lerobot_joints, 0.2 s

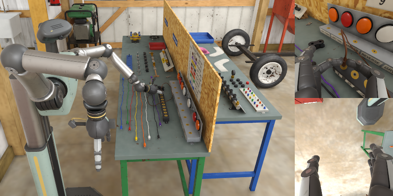R joints 7 143 -18 94 -77 52 -2, 341 -591 435, 0 0 -100, 0 100 0, 126, tips 0 -75 145, 23 74 147, 0 74 147, -23 74 147. L joints 84 59 -129 87 0 -54 -140, 683 534 66, 75 50 -43, 57 -82 4, 7, tips 0 14 129, 23 -78 145, 0 -10 131, -23 -83 144. Torso joints 822. Base. Camera 460 -1316 1057, 5 87 -49, 100 -6 0
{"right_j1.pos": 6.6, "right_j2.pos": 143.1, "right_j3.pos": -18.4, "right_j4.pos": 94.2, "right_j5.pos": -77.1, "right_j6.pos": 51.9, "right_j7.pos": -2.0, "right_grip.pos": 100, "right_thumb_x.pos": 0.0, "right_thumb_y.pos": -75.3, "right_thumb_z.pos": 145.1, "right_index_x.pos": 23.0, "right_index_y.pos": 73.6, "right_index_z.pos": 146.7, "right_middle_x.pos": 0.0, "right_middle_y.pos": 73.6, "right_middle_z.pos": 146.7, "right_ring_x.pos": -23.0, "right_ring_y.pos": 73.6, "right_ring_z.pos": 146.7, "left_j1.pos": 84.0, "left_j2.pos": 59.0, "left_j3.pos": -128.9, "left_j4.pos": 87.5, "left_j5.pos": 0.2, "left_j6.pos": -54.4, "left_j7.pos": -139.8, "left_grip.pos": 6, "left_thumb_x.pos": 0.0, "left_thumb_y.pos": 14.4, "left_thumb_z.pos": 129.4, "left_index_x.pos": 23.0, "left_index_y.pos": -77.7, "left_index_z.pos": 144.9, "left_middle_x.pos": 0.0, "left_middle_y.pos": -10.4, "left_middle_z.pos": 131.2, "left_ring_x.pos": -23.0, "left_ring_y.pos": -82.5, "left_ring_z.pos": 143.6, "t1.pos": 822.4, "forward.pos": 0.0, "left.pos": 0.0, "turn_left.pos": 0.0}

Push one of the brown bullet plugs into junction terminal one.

{"right_j1.pos": 6.6, "right_j2.pos": 143.1, "right_j3.pos": -18.4, "right_j4.pos": 94.2, "right_j5.pos": -77.1, "right_j6.pos": 51.9, "right_j7.pos": -1.9, "right_grip.pos": 100, "right_thumb_x.pos": 0.0, "right_thumb_y.pos": -75.3, "right_thumb_z.pos": 145.1, "right_index_x.pos": 23.0, "right_index_y.pos": 73.6, "right_index_z.pos": 146.8, "right_middle_x.pos": 0.0, "right_middle_y.pos": 73.6, "right_middle_z.pos": 146.8, "right_ring_x.pos": -23.0, "right_ring_y.pos": 73.6, "right_ring_z.pos": 146.8, "left_j1.pos": 83.1, "left_j2.pos": 58.2, "left_j3.pos": -129.2, "left_j4.pos": 86.4, "left_j5.pos": 1.0, "left_j6.pos": -54.3, "left_j7.pos": -139.5, "left_grip.pos": 0, "left_thumb_x.pos": 0.0, "left_thumb_y.pos": -7.6, "left_thumb_z.pos": 112.3, "left_index_x.pos": 23.0, "left_index_y.pos": -77.8, "left_index_z.pos": 144.8, "left_middle_x.pos": 0.0, "left_middle_y.pos": 23.5, "left_middle_z.pos": 98.1, "left_ring_x.pos": -23.0, "left_ring_y.pos": -82.3, "left_ring_z.pos": 143.7, "t1.pos": 822.4, "forward.pos": 0.0, "left.pos": 0.2, "turn_left.pos": 0.0}
